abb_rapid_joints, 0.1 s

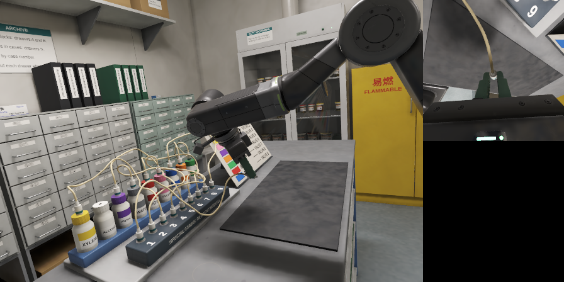R joints -3 44 57 -22 94 -35, 623 -112 121, -23 -39 -89, 66 -74 15, 14. Torso joints 339. Base. Camera 331 519 356, 53 -82 -19, -85 -52 -13
MoveAbsJ [-3.3,43.7,57.3,-22.1,94.3,-35.1], vmax, fine, tool0;
g_MoveTo 13.6;
Set_torso [339.0];
Set_base [0.0,0.0,0.0];

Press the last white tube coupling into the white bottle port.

MoveAbsJ [-5.3,43.8,51.8,-17.4,93.8,-29.1], vmax, fine, tool0;
g_MoveTo 0.0;
Set_base [-0.2,-0.2,0.0];
